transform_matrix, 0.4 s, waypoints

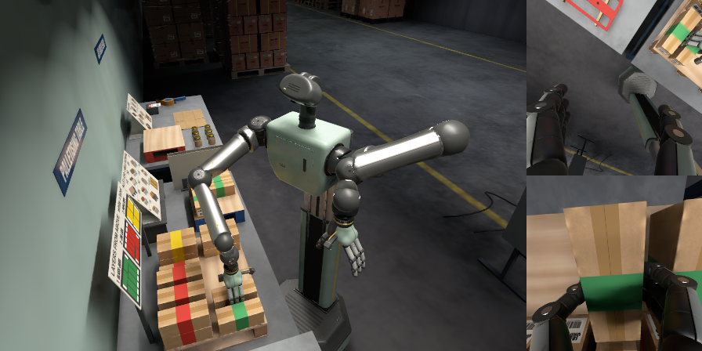R 472 -37 154, 0 0 -100, 48 88 0, 66, tips 0 -44 145, 23 40 146, 0 40 147, -23 40 146. L 332 355 551, 0 0 -100, 0 -100 0, 126, tips 0 76 145, 23 -74 147, 0 -74 147, -23 -74 147. Base. Camera 1025 720 1364, -59 -59 -55, -69 72 -3
right matrix: -0.876 0.482 -0.003 0.472 0.482 0.876 0.002 -0.037 0.004 0.001 -1.000 0.154; gripper: 0.066; thumb: 0.000 -0.044 0.145; index: 0.023 0.040 0.146; middle: 0.000 0.040 0.147; ring: -0.023 0.040 0.146
left matrix: 1.000 0.000 -0.002 0.332 0.000 -1.000 -0.002 0.355 -0.002 0.002 -1.000 0.551; gripper: 0.126; thumb: 0.000 0.076 0.145; index: 0.023 -0.074 0.147; middle: 0.000 -0.074 0.147; ring: -0.023 -0.074 0.147
base: 0.000 0.000 0.000

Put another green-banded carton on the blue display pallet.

right matrix: -0.876 0.482 -0.004 0.472 0.482 0.876 0.001 -0.037 0.004 -0.001 -1.000 0.177; gripper: 0.052; thumb: 0.000 -0.023 0.142; index: 0.023 0.028 0.145; middle: 0.000 0.027 0.145; ring: -0.023 0.028 0.145
left matrix: 1.000 0.000 -0.002 0.332 0.000 -1.000 -0.001 0.355 -0.002 0.001 -1.000 0.550
